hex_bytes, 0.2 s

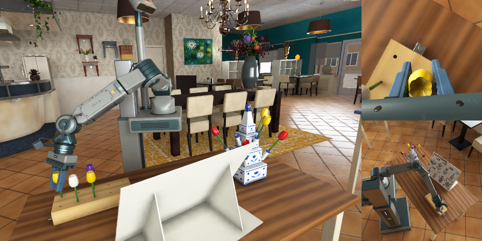R -460 385 637, -20 93 -32, -86 -1 50, 29. Base. Camera 487, -1 24 97, 100 4 0

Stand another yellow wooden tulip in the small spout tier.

804807802800800800CFC800800800
